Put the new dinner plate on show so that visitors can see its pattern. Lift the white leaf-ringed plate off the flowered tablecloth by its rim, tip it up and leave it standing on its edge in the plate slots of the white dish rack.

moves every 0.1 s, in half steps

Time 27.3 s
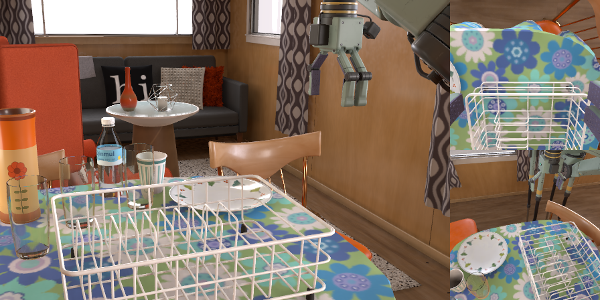C515 R551535480500600500536500407120e571505398

R500500500500500500460
R499506504498502500460
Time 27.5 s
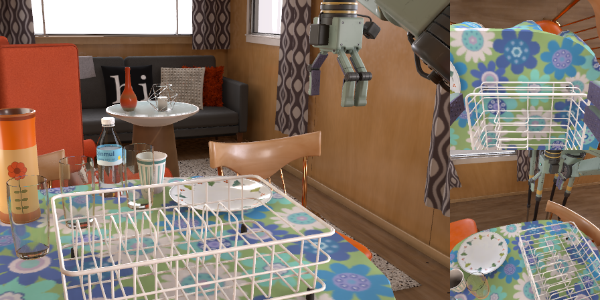C515 R551535480500600500536500407118e571505398

R496514511494506503460
R490530524489514508460
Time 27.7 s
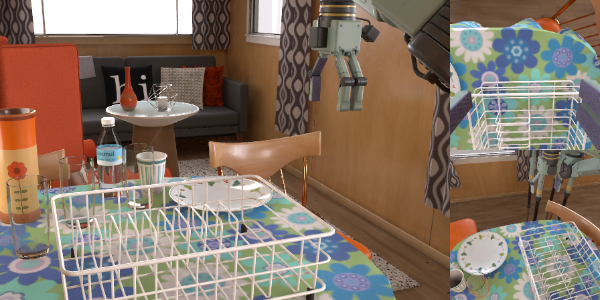C515 R550537482499600497533498406103e571505400

R486548541482524514460
R486562556475534517460
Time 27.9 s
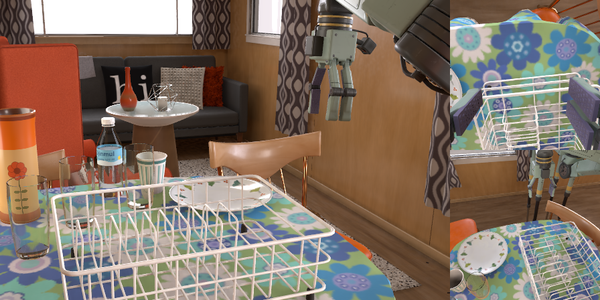C515 R548542487493599490524492403085e568505404

R486572564469540520460
R488572565468544522460
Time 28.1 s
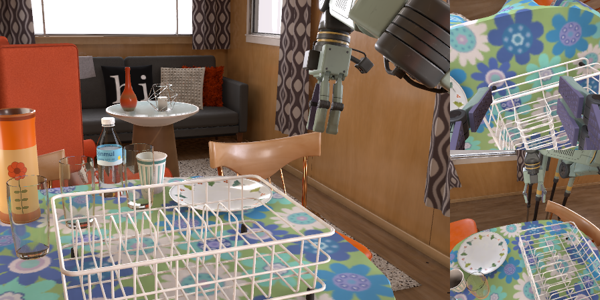C515 R547550493484597481511482402067e565504414

R492570567468546524460e480494598
R497568568468546524462e487494600
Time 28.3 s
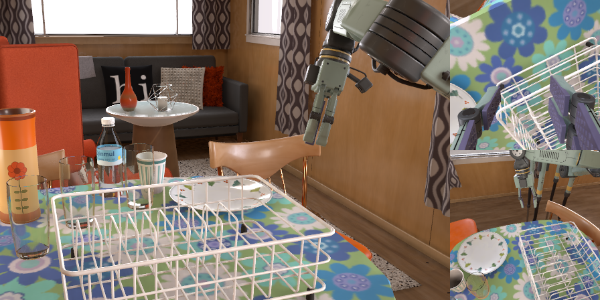C515 R546557500472592473496470405049e562504424

R499564567468546524500
R499562567468548524500
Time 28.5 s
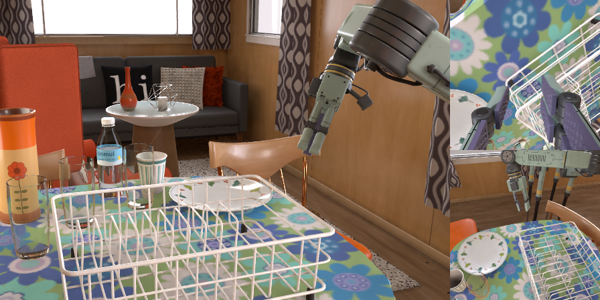C515 R546564507459585468484458411031e561504435

R501560567468548524500
R503558567468548524500
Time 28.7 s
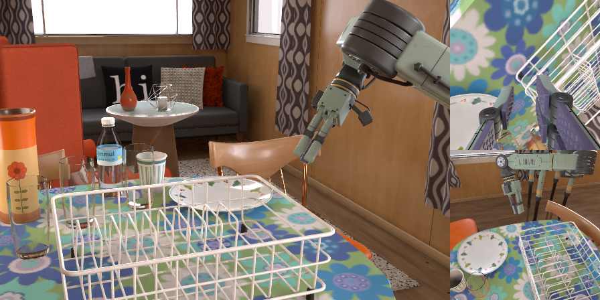C515 R546570514447577466473446420024e561505446

R503556569468550524500e510514596
R503552567468550524500
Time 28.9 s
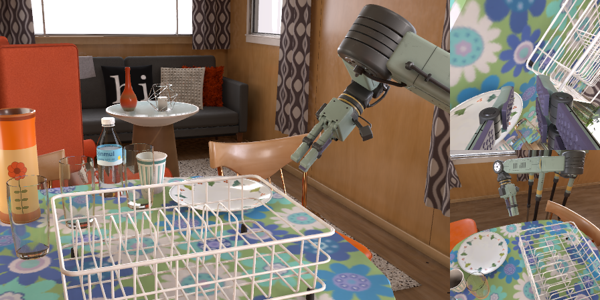C515 R546576521434568467465434433024e561507456

R504550564468548524500
R505550566468550524500
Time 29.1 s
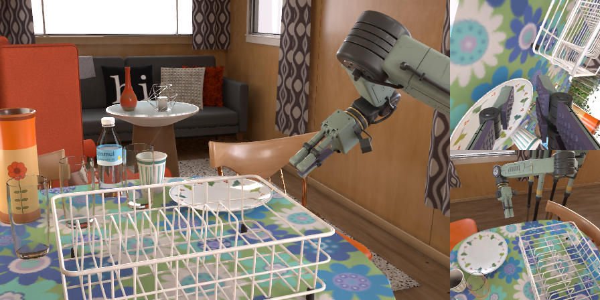C515 R547581528423558472461424448024e563510465

R505546566466550525500e521524577
R511542567468548526500e527520576
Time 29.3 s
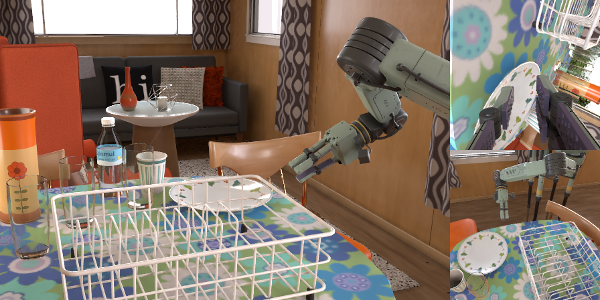C515 R547586535414548480461415465024e565512473

R518540572468550526500e533522577
R517538566470548524500
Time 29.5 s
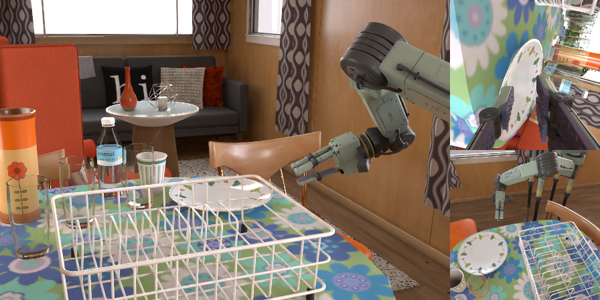C515 R549590543408537490465408481024e568515482

R508530551472542522500
R499522535479532518500e502524520
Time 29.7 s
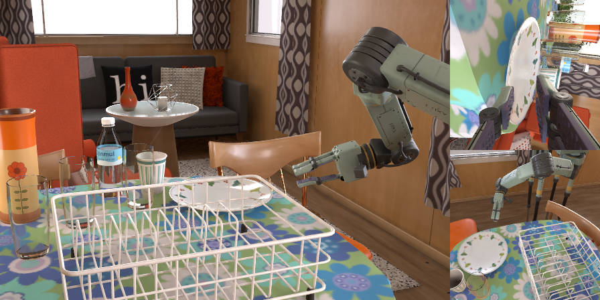C515 R549593547404529500471405495024e571517487

R494516520486522511500e490524502
R493508505493512505500e489514494
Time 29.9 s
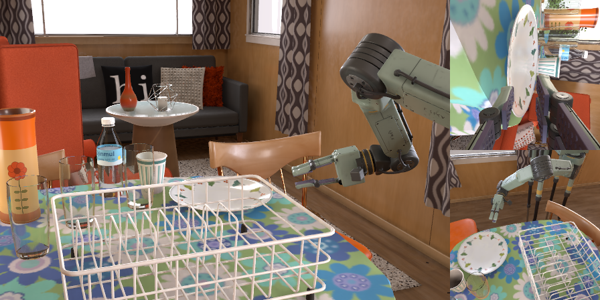C515 R549594549404527505473404501024e570520488

hold
R500500500
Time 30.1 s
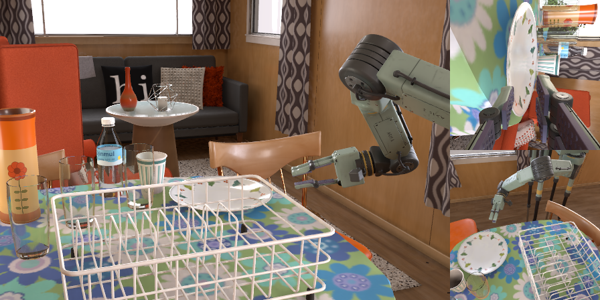C515 R549594549404526506474403502024e569520487

hold
hold
R494506501
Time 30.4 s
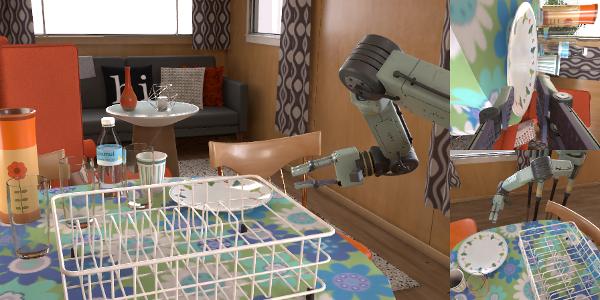C515 R548594549404526506474403502024e569520487

R486516501
R472530503
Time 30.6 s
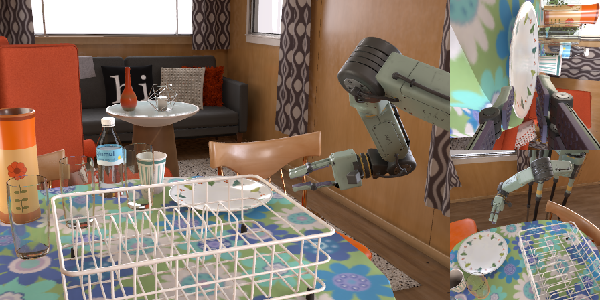C515 R547596549404526506474403502024e569521487

R462538505
R452536505
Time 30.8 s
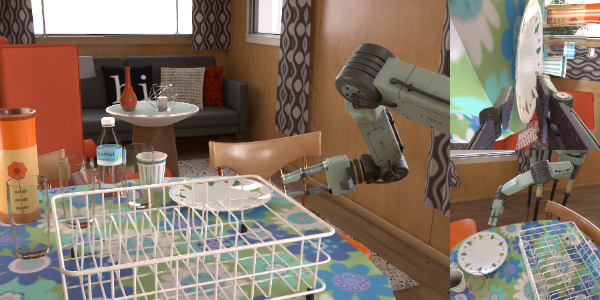C515 R542600550404526506474403502024e568524487

R447526502e478530482
R451516501e477526476
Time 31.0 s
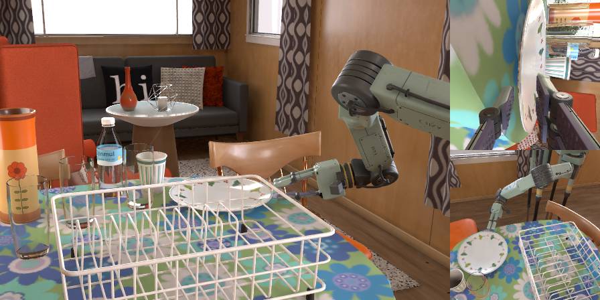C515 R537603550404526506474403502024e566527486

R458510502
R464506503
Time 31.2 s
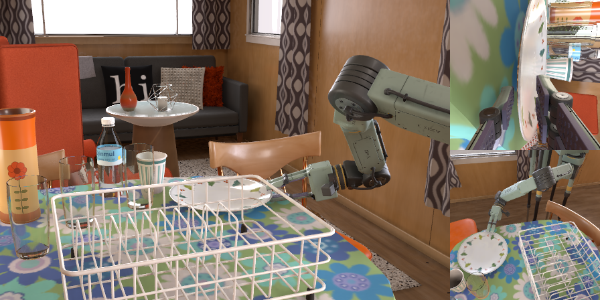C515 R532603550404526506474403502024e564529483

R470504502
R476504503
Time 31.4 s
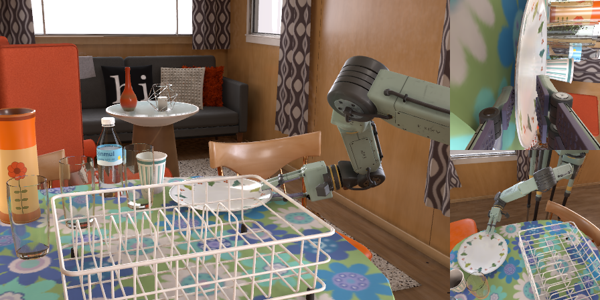C515 R530604550404526506474403502024e563530483

R484502501
hold
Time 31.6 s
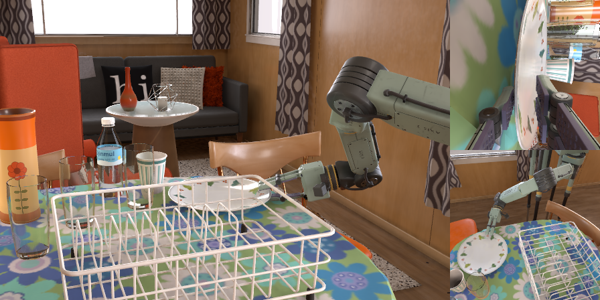C515 R528604551404526506474403502024e563530482

hold
R498502500500500500476
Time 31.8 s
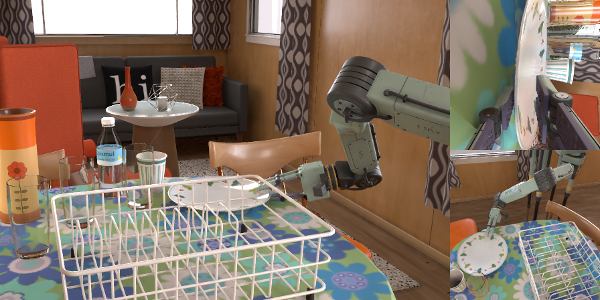C515 R528604551404526506474403502024e563530482

hold
hold
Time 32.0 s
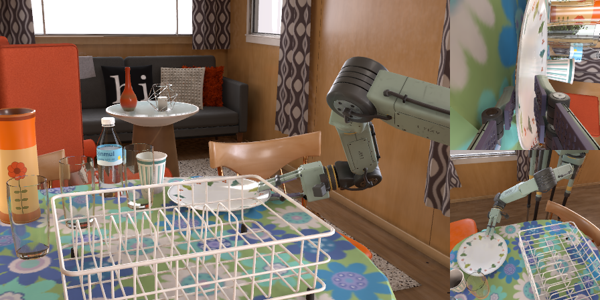C515 R528604551404526506474403502017e563530482

R498500500
hold
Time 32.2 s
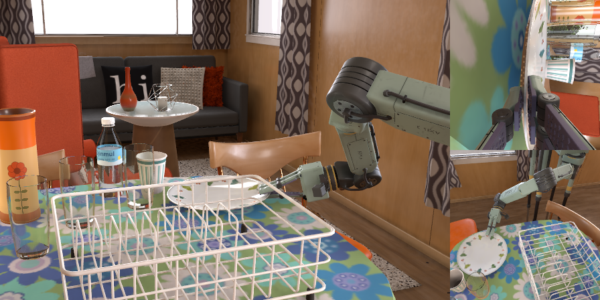C515 R528604551404526506474404502004e563530482

hold
hold
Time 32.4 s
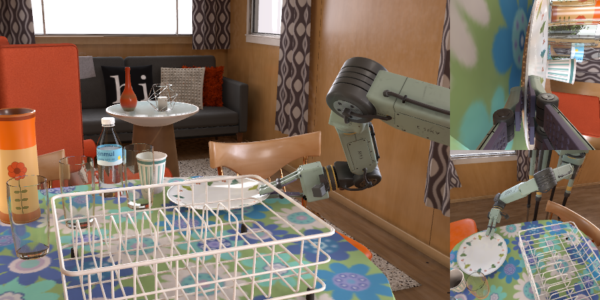C515 R528605551404527506473404502004e563530482

hold
hold
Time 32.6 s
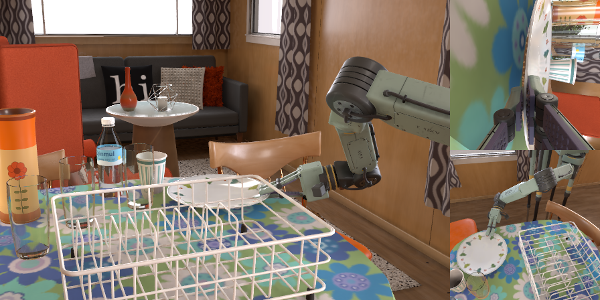C515 R528604551404528506473404502003e563530482

R500492500
R500486500e497500496
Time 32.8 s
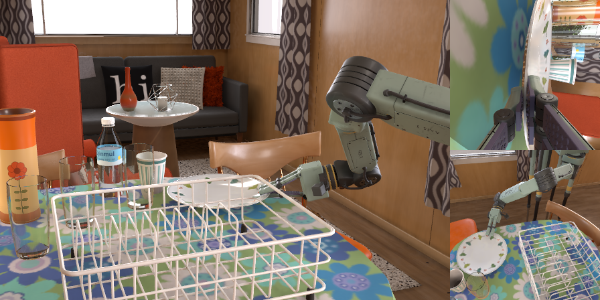C515 R528604551404528506472404502003e563530481

R500474500e491502487
R502462500e493496485
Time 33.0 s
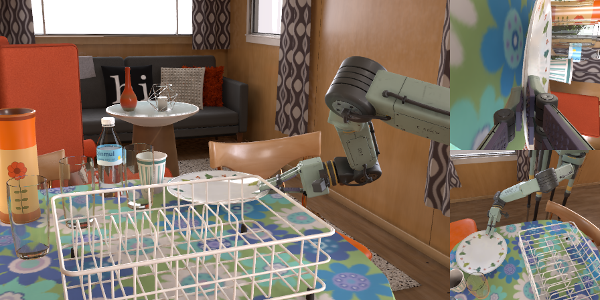C515 R528601551404528506472404502003e562529480

R502450500501500504500
R500442500
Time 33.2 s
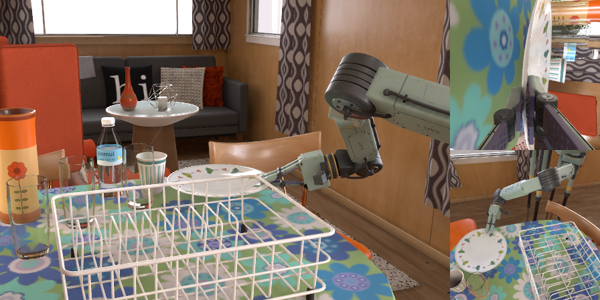C515 R528595551404527506473404502003e561528478

R498448500
R500464500
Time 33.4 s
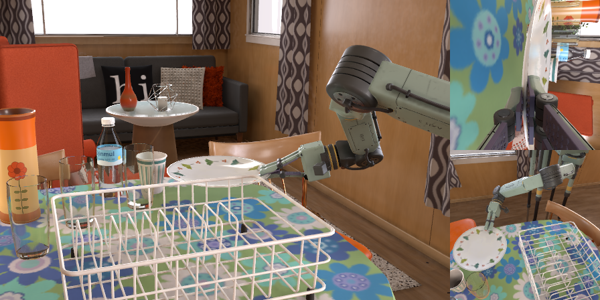C515 R528591551404527506473404502003e561524476

R500480500
hold
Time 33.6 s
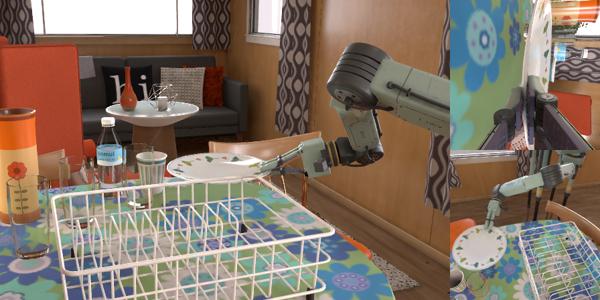C515 R528589551404527506473404502003e561523475

hold
hold
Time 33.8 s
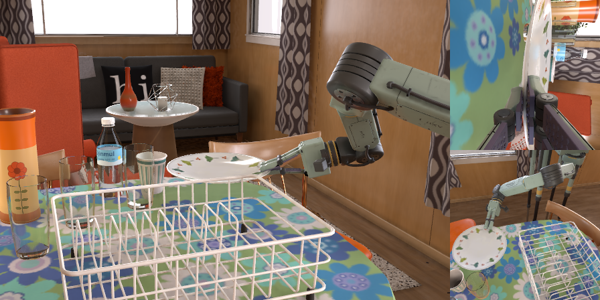C515 R528589551404527506473404502003e561523475

R500498500501500506500
hold
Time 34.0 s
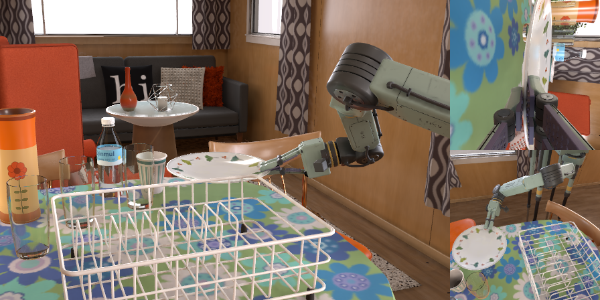C515 R528589550404526506474403501003e561523475

hold
R502488500500500498500
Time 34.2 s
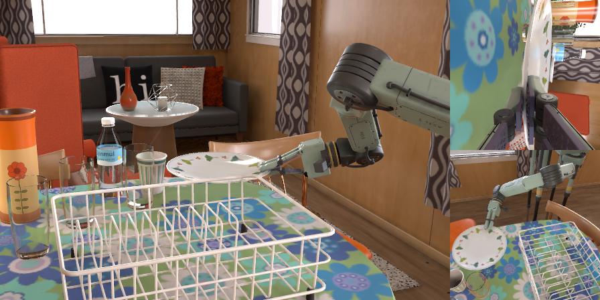C515 R528589550404526506474404501003e561523476

R502476500499500494500e494488481
R500454498499500486500e489482461
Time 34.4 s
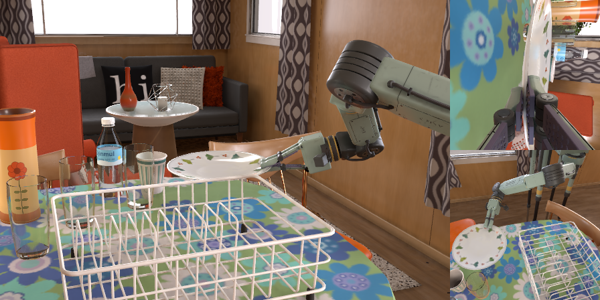C515 R528586550405531506469405502003e561522474

R496434499500502478500e481486443
R491408498498502468500e480484428
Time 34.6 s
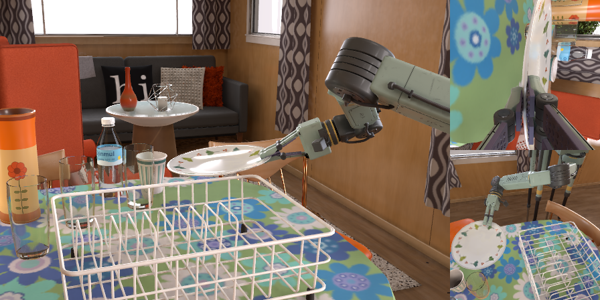C515 R528578550409542507458409503003e559520468

R487394496499500462500e481494434
R481382497500500455500e490488447
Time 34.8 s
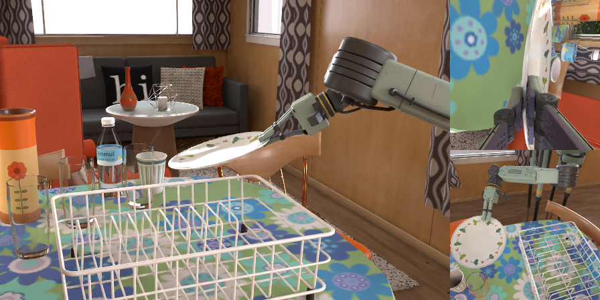C515 R526567550418557506443418503003e557519460

R477380496500498455500e502476469
R472378493504494456500e510468488
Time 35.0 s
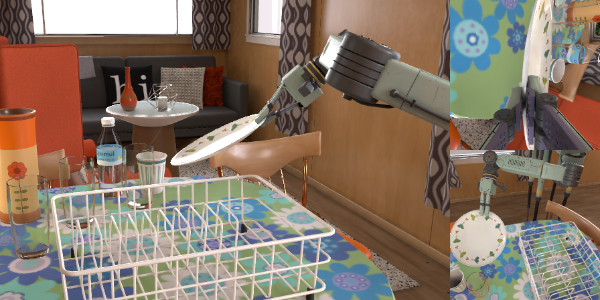C515 R524554549430571505429430503003e557517457

R471384489510486457500e513470504
R466392480517474460500e515472513
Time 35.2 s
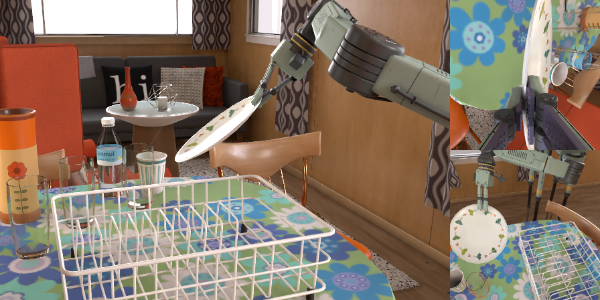C515 R521543548443582504418444495003e558514457

R462400473521462463500e518474521
R462416462523450471500e518476521
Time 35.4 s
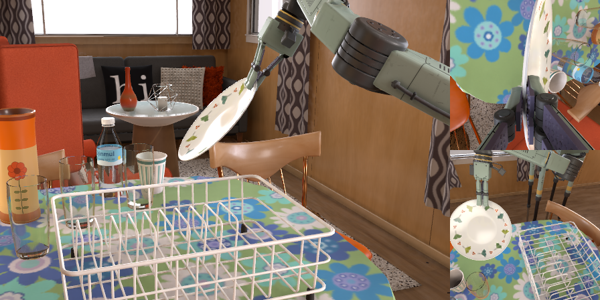C515 R517533545456590503412457478003e560512459

R463428458524442477500e518476519
R465442454524438485500e514478510
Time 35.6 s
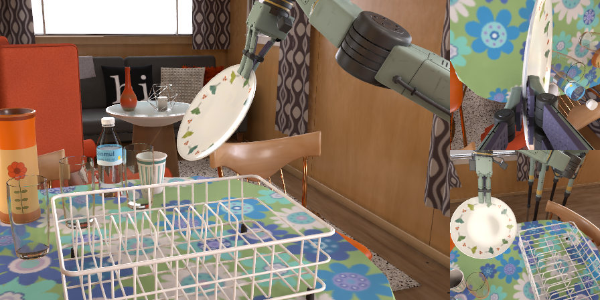C515 R513526540463593502416468456003e562510462

R466450448524434489500e508480498
R470462441523432494500e503482481
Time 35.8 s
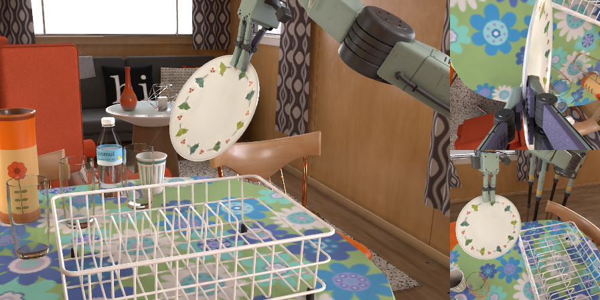C515 R510522534467594501429476434003e563508462

R472468436522432496500e501484471
R472474430520432500500e494488458
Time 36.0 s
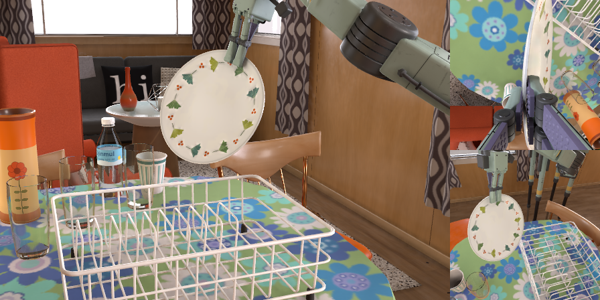C515 R507519527469595500447483417003e563506459

R472478428521432502500e491492451
R473486422521432502500e489494443
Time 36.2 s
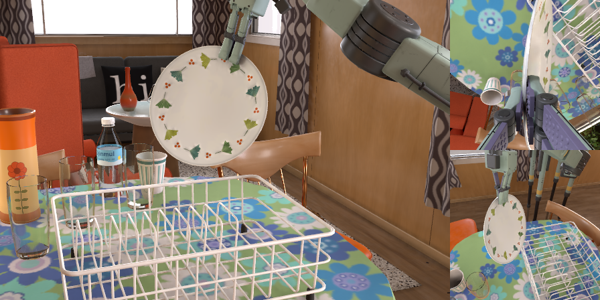C515 R504517520468595500470490405003e562505454

R472490420521432502500e491496443
R472492420519432503500e494498446
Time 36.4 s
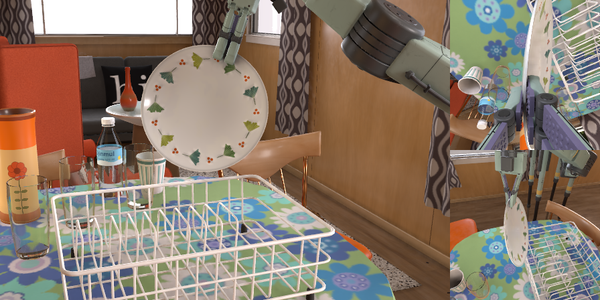C515 R501516511468595499494497400003e561505448

R474490419519432503500e495496450
R474492419519432503500e498496447
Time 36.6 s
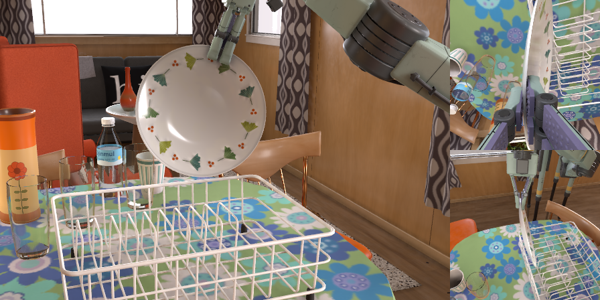C515 R498516503468595498519504402003e561505442

R474492419519434504500
R476492419519432504500
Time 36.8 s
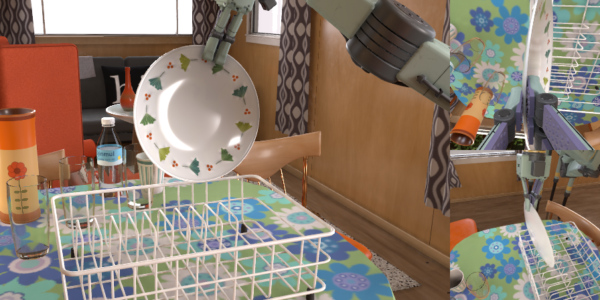C515 R495515494467594497542512410003e561505436

R479490421519432504500
R481490424519432504500
